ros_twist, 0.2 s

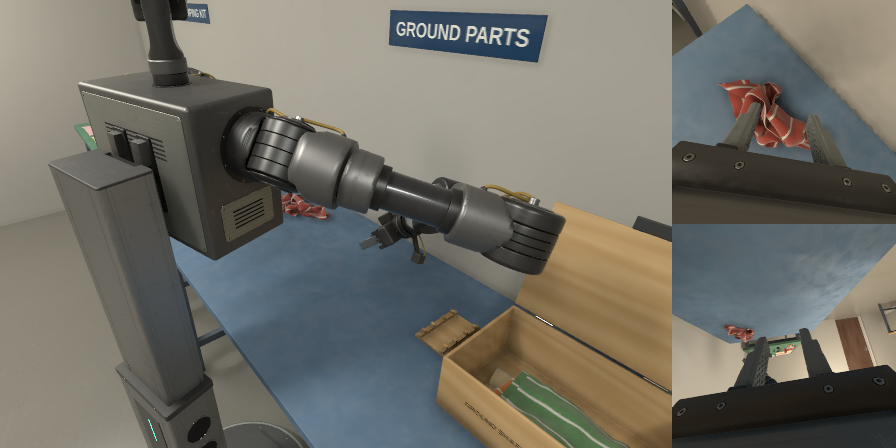R 387 -218 239, 4 76 -65, -100 5 0, 38. L 716 376 185, 57 14 -81, 31 -95 5, 56. Base. Camera -370 -711 803, 68 54 -49, 62 -79 -1

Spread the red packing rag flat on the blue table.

right_twist: {linear: {x: 0.000, y: 0.000, z: 0.000}, angular: {x: 0.00, y: 0.00, z: 0.00}}
right_gripper: {position: 0.038}
left_twist: {linear: {x: 0.006, y: -0.001, z: -0.009}, angular: {x: -0.25, y: 0.06, z: 0.62}}
left_gripper: {position: 0.053}
cmd_vel: {linear: {x: 0.000, y: 0.000}, angular: {z: 0.00}}
